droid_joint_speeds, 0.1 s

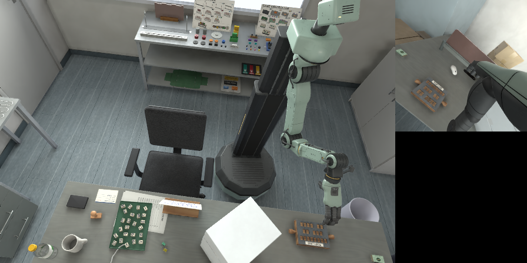R joints -15 20 118 -9 -102 10, 621 130 339, 0 0 -100, 100 0 0, 115, tips 21 -43 127, 27 154 128, 5 152 129, -16 152 126. Torso joints 747. Base. Camera 972 -558 1500, -55 4 -84, 0 100 5

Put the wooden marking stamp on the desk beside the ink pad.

[0.00, 0.00, 0.00, 0.00, 0.00, 0.00, 0.00, 0.000, 0.000, 0.000, 0.000, 0.000, 0.000, 0.000, 0.000, 0.000, 0.000, 0.000, 0.000, 0.000, 0.000, 0.000, 0.00]
